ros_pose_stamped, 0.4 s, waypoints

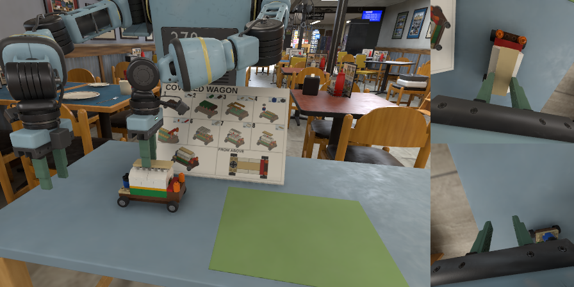R 584 -250 114, 1 -1 -100, -100 5 -1, 40. L 477 -73 121, 1 0 -100, 100 -3 1, 31. Base. Camera 1044 137 401, -92 -7 -37, -9 100 2
right_pose: {position: {x: 0.5839, y: -0.2499, z: 0.1141}, orientation: {x: 0.691, y: -0.723, z: 0.005, w: 0.000}}
right_gripper: {position: 0.0397}
left_pose: {position: {x: 0.4768, y: -0.0731, z: 0.1212}, orientation: {x: 0.718, y: 0.696, z: 0.002, w: 0.005}}
left_gripper: {position: 0.0308}
base: {forward: 0.0000, left: 0.0000, turn_left: 0.000}

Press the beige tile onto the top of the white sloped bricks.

right_pose: {position: {x: 0.5825, y: -0.2493, z: 0.1137}, orientation: {x: 0.694, y: -0.720, z: 0.000, w: -0.001}}
left_pose: {position: {x: 0.4768, y: -0.0731, z: 0.0932}, orientation: {x: 0.719, y: 0.695, z: 0.004, w: 0.004}}
left_gripper: {position: 0.0127}
